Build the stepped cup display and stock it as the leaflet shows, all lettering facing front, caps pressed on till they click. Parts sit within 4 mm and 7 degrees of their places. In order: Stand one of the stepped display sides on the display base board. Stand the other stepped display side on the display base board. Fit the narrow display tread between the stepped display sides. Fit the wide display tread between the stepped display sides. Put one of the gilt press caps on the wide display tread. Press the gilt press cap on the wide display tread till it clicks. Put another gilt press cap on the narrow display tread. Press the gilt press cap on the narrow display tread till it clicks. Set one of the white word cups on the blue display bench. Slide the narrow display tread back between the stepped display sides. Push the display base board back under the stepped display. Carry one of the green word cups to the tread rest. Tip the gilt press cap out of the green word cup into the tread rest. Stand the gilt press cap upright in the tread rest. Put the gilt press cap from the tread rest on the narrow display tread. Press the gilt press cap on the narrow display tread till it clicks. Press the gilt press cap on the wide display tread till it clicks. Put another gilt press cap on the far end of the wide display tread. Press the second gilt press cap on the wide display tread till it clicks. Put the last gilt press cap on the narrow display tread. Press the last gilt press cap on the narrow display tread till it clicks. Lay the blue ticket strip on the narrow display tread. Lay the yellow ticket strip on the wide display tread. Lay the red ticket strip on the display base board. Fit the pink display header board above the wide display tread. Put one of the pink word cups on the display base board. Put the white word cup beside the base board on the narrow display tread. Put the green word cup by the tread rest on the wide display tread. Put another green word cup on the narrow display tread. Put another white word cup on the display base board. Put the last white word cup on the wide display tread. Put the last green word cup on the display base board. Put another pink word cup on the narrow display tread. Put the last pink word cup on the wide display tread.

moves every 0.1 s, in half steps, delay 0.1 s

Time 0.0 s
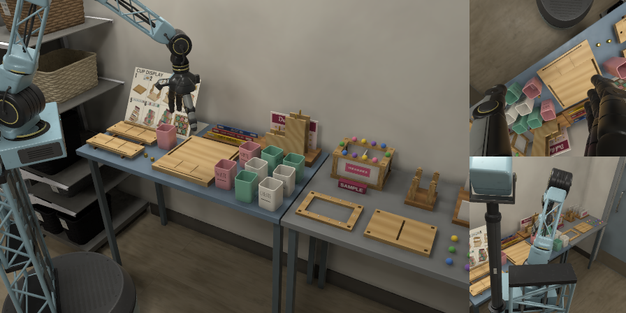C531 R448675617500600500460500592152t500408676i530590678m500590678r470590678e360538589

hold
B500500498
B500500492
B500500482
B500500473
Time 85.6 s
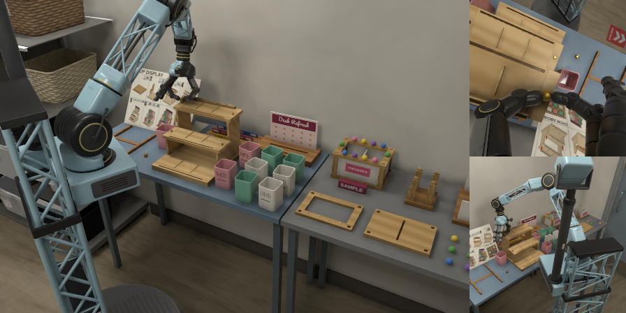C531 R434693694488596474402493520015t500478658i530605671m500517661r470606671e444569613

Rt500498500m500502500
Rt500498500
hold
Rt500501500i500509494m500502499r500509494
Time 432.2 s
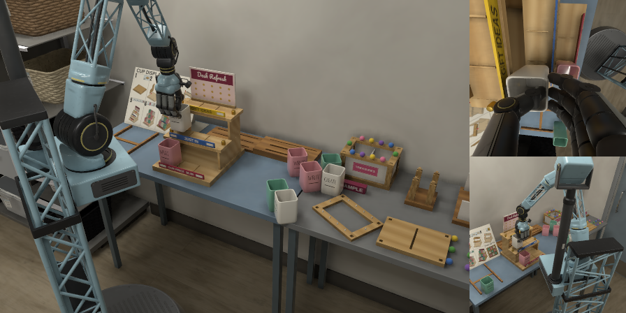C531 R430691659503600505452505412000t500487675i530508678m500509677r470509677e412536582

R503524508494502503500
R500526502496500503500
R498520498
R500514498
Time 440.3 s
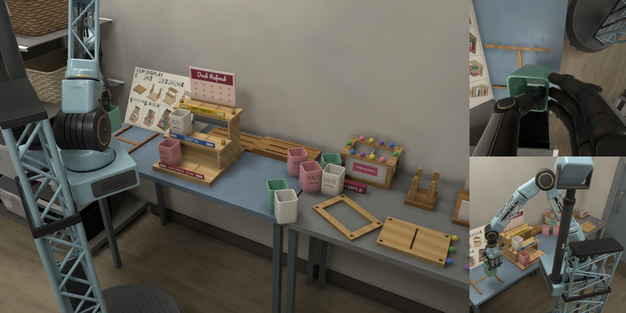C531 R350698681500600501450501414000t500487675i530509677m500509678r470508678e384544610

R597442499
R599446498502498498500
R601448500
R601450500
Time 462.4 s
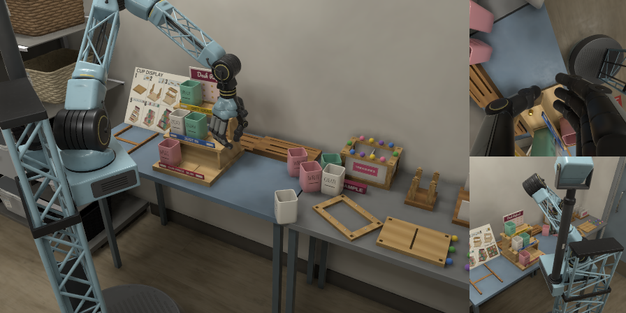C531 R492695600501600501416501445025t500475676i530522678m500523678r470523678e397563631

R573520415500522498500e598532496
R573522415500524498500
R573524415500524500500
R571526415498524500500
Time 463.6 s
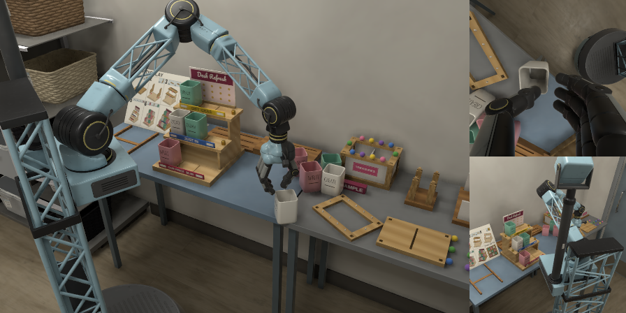C531 R530717556499600500401499487025t500475676i530522678m500523678r470523678e455590622

R498518502
hold
hold
R500500500
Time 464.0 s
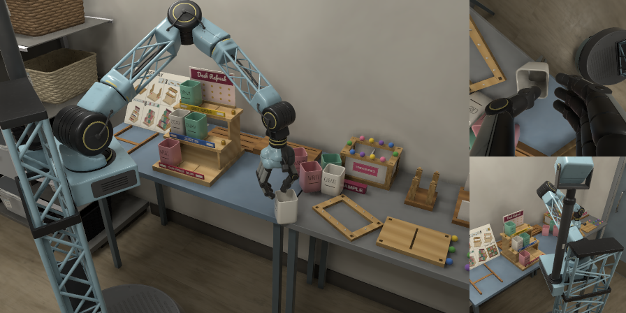C531 R530719556500600500401500487025t500475676i530522678m500523678r470523678e456591622

hold
Rt500501500m500499500r500499500
R498516498t500505500i500497500m500496500r500496500
R498536498500502500500i500496500m500495500r500495500
R498546498t500505500m500495500r500495500
R498542500t500505500i500496500m500495500r500495500e513528506
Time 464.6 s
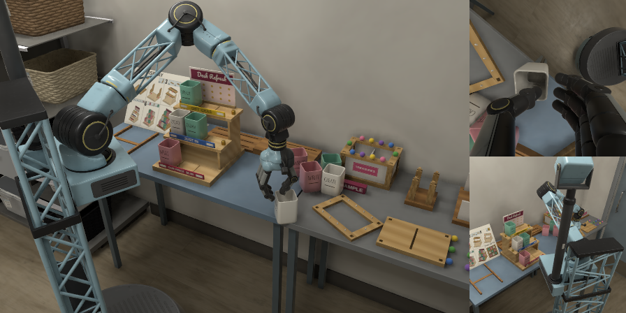C531 R530723556500600500401500487019t500478676i530520678m500520678r470520678e457593622

R498528500t500505500i500496500m500495500r500495500
R500516500t500505500i500496500m500495500r500495500
Rt500505500i500496500m500495500r500495500
R500502498t500505500i500496500m500495500r500495500
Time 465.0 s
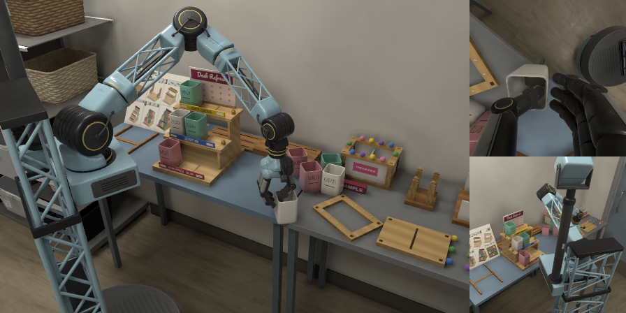C531 R530729556500600500401500488008t500483676i530516678m500515678r470514678e460597622

Rt500499500i500496500m500495500r500495500
Rt500499500i500496501m500495500r500495500
Ri500496501m500500499
Ri500495500m500501500r500500499
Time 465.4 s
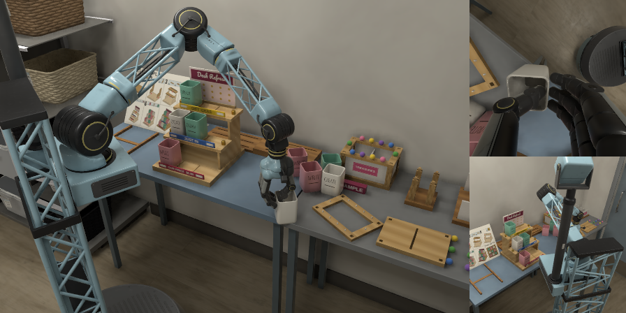C531 R530729556500600500401500488002t500484676i530512678m500510679r470509678e460597622

Rt500508497i500497498m500495498r500496498
Rt500518492i500493496m500490496r500491496
R500498500t500525487i500489494m500486494r500486494
R498486502t500524487
R495470505500496500500i500488495
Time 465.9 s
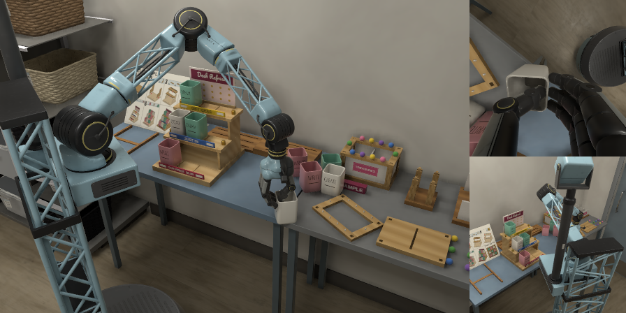C531 R530730556500600500401500488000t500486675i530509678m500508678r470508678e460597622

R474456520500490498500m500487495
R451450539500484498500t500523488i500489495
R429450556500478498500e415440530
R420460564500476498500e407444531
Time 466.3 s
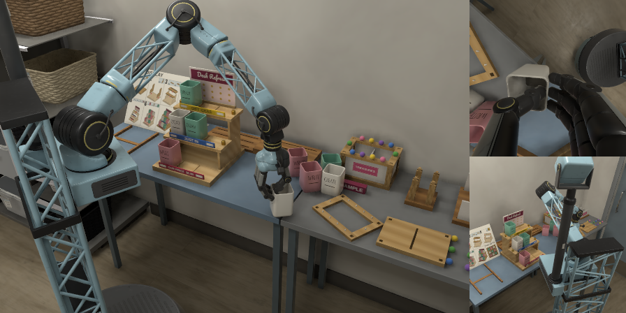C531 R525722560501600500402501481000t500486675i530509678m500508678r470507678e452589624

R416468566500476500500e405446527
R414474566500476500500e404448521
R413476569500474500500e401448516
R413480569500474500500e400452510
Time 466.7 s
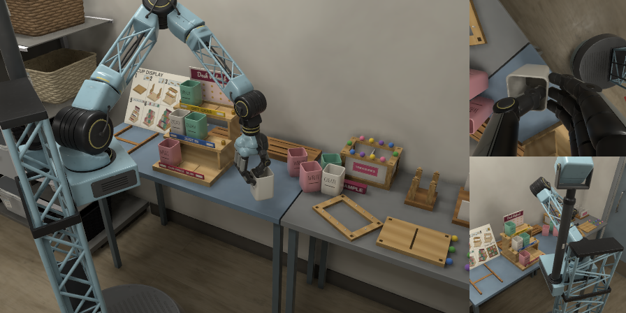C531 R505715575502600500408502462000t500486675i530509678m500508678r470507678e427575631

R415480568502476500500e400454506
R415482568502476500500
R413482569502476500500
R413482569500476500500
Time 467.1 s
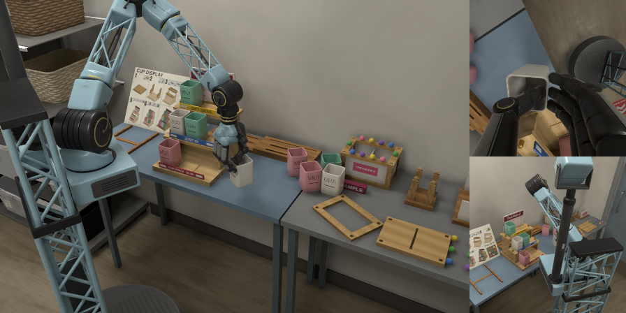C531 R487711590502600501416503446000t500486675i530509678m500508678r470507678e405565630

R413482569500476500500e397464488
R413484569502476500500m500486494e401468484
R415486568502476500500
R415486568502476500500
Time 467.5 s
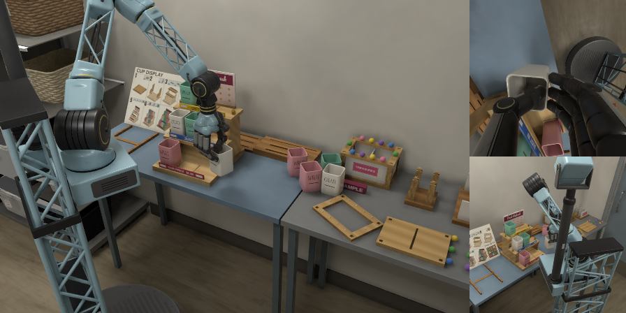C531 R470708602503600502425503434000t500486675i530509678m500508678r470507678e389559628

R413488569502474500500
R411492569502476500500e415478469
R415498568502476500500e422486475
R417506568502476500500e432492477
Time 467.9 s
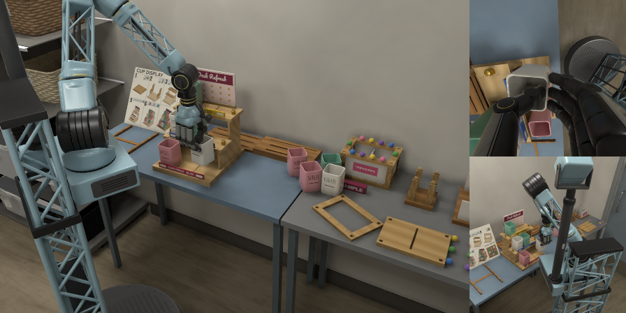C531 R450706619503600503440504420000t500486675i530509678m500508678r470507678e365554621

R432520552502480500500e458498488
R454530533504484499500e486506502
R480534515e510510513
R495530505e520512515
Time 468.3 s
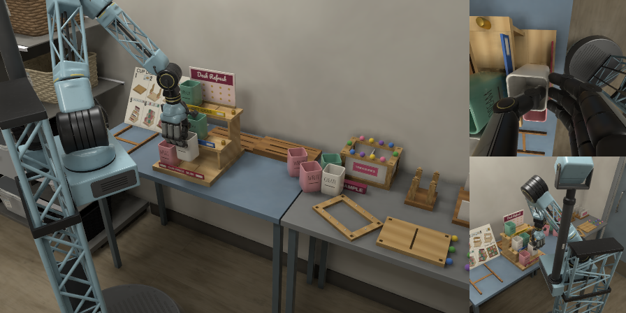C531 R437711628503600505452505413000t500486675i530509678m500508678r470507678e360555622

R500522500
R500514498
R500508500
R502504500
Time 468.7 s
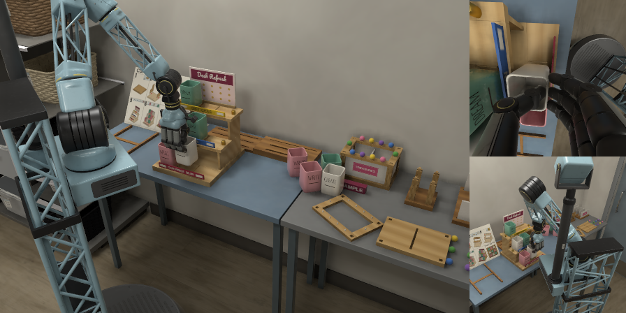C531 R437715629503600505452506413000t500486675i530509678m500508678r470507678e362556624

hold
hold
hold
R499508504498498502500
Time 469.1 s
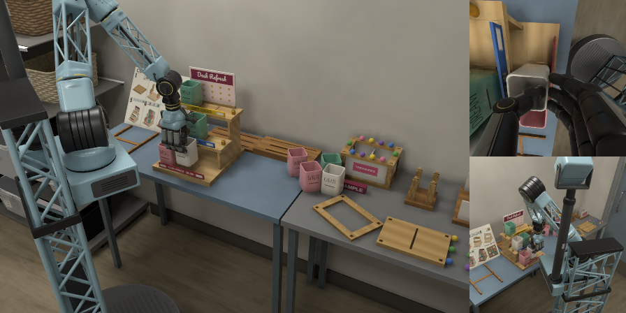C531 R437716629503600505452506413000t500486675i530509678m500508678r470507678e363557625

R499520508495498505500
R499528506
R498526502
R499520496500500500500
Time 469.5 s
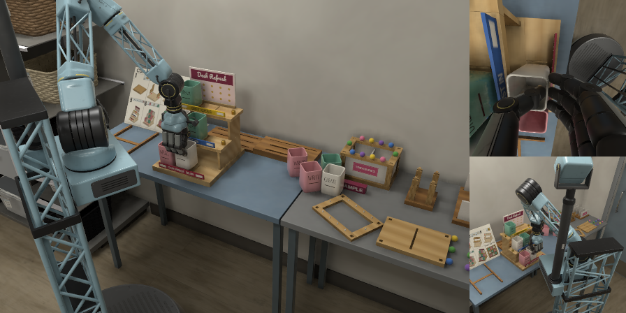C531 R437721630501600502452502412000t500486675i530509678m500508678r470507678e364562630

R499514496
R500510500
R500506500m500485493
R500504498
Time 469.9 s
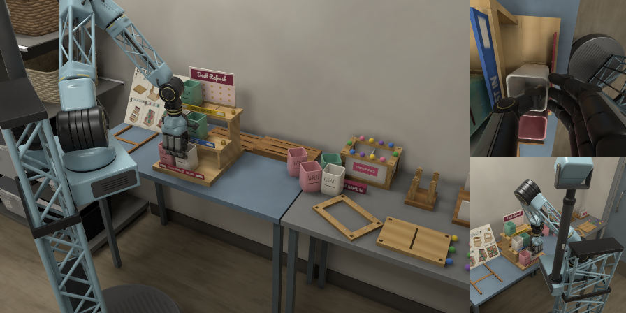C531 R437723630500600502452502412000t500486675i530509677m500508678r470507678e366563632

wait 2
R500502500t500512495i500495498m500492497r500494498
R500500500t500501500i500499500m500499500r500499500
Rt500499500i500501500m500501500r500501500
hold
Rt500500499i500501499m500501499r500501499
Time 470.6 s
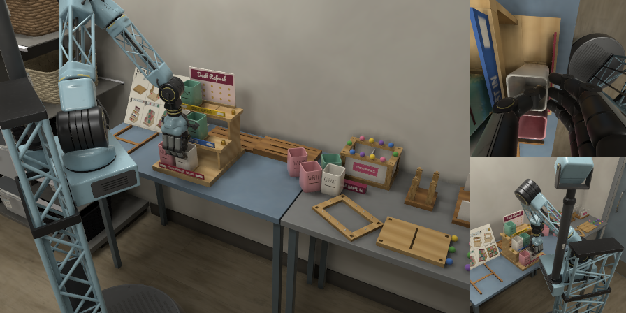C531 R437723629501600502452502412001t500484676i530510678m500509678r470508678e366563631

Rt500499500i500501500m500501500r500501500
Rt500495500i500506500m500505500r500506500
Rt500490500i500510500m500512500r500512500
Rt500488500i500511500m500512500r500513500
Rt500493500
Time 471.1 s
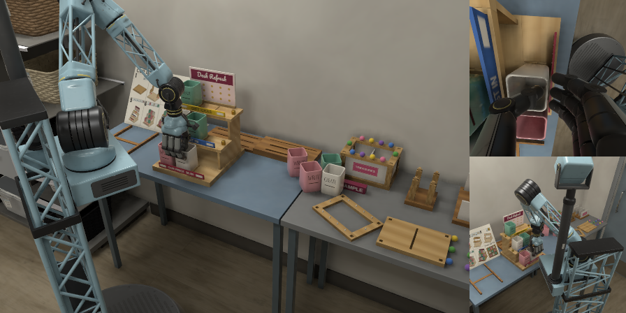C531 R437724630501600502452502412019t500476676i530519677m500519677r470518678e366563631

R500498498t500498500i500504501
R500482498t500501500
R500460500e476480475
R508448499
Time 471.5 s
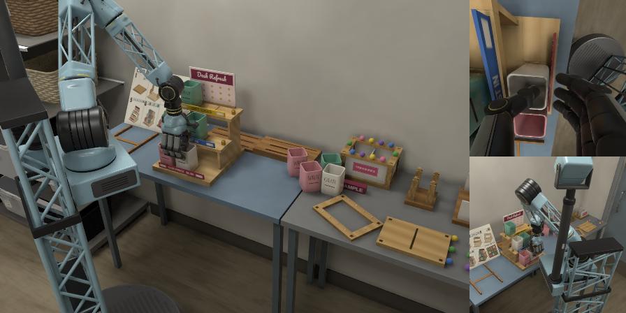C531 R437720629500600502452502412025t500474676i530523678m500523678r470523678e364560629

R518450496
R549458487
R582466477498502500500
R603474472
